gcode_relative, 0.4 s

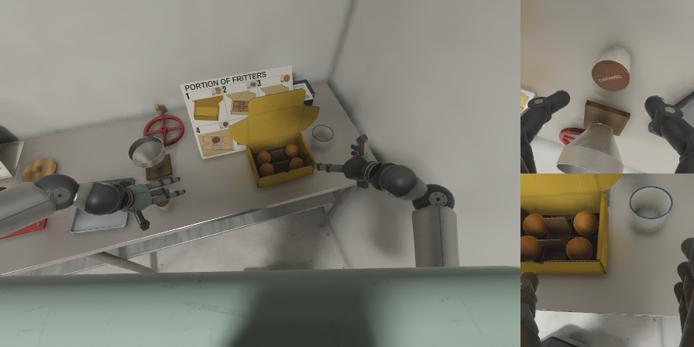R 532 -259 999, 70 29 -65, 35 -94 -5, 126, tips 0 -76 145, 23 74 147, 0 74 147, -23 74 147. L 433 348 926, 40 -6 -92, -37 90 -22, 70, tips 0 45 145, 23 -102 129, 0 -43 146, -23 -103 129. Base. Camera 120 0 1615, 51 -1 -86, -2 -100 0

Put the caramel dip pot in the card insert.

T2 G91 G1 X11.7 Y-2.4 Z-27.2 A0.0 B0.0 C0.0 S65.1
T2 M100 (thumb) 0.0 -2.0 0.0
T2 M100 (middle) 0.0 3.8 -0.1
T2 M100 (ring) 0.0 1.3 0.6
